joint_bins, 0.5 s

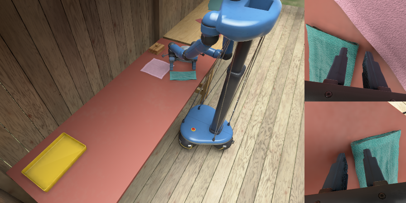R joints 4 -15 111 25 -112 -30, 280 -140 838, -27 41 -87, -47 74 49, 30. L joints -36 34 47 -11 -105 -112, 472 -20 838, -21 39 -90, 48 -76 -44, 29. Torso joints 737. Base. Camera -254 1407 2055, 39 -57 -73, -84 -54 -3

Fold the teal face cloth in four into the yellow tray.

118 123 148 114 128 138 81 130 114 167 134 118 123 87 128 128 128 128
